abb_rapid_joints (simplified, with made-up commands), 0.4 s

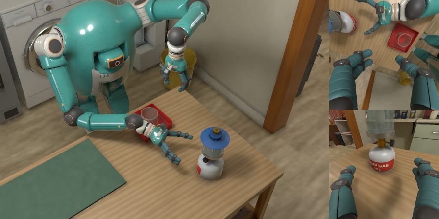R joints 47 10 -27 87 10 -34 102, 651 56 94, 81 53 -26, 55 -83 2, 126, tips 0 -73 146, 12 72 147, -12 72 147. L joints 126 51 -82 80 -66 98 -97, 508 97 329, 0 0 -100, -91 -42 0, 50, tips 0 34 146, 12 -33 147, -12 -33 147. Torso joints 454. Base. Camera 1521 -653 1469, -57 40 -71, 55 84 3
T_ROB_R: MoveAbsJ [47.4,10.4,-26.7,86.6,10.4,-34.0,102.2], v10, fine, tool0;
T_ROB_R: g_MoveTo 126.1;
T_ROB_R: Set_thumb [0.0,-73.0,145.9];
T_ROB_R: Set_index [11.5,72.1,146.9];
T_ROB_R: Set_middle [-11.5,71.8,146.8];
T_ROB_L: MoveAbsJ [125.7,50.7,-82.4,80.4,-65.7,97.7,-97.4], v10, fine, tool0;
T_ROB_L: g_MoveTo 49.7;
T_ROB_L: Set_thumb [0.0,33.9,145.6];
T_ROB_L: Set_index [11.5,-32.7,146.6];
T_ROB_L: Set_middle [-11.5,-33.0,146.9];
Set_torso [453.5];
Set_base [0.0,0.0,0.0];

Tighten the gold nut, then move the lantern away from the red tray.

Stop;
